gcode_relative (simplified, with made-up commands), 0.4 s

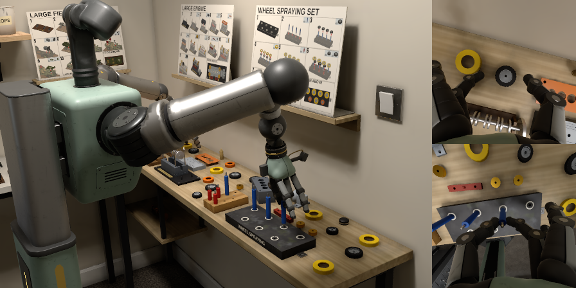R 507 -231 110, 12 -4 -99, -13 -99 2, 9, tips 0 -17 144, 23 78 145, 0 10 146, -23 78 145. L 708 612 45, 51 7 -86, 12 -99 -1, 71, tips 0 45 145, 23 -102 129, 0 -44 147, -23 -102 129. Base. Camera -371 -1229 718, 52 80 -31, 83 -56 -5

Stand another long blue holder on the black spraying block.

T1 G91 G1 X0.0 Y0.1 Z-12.0 A0.0 B0.0 C0.0 S0.0
T2 G91 G1 X0.0 Y0.0 Z0.0 A0.0 B0.0 C0.0 S72.0
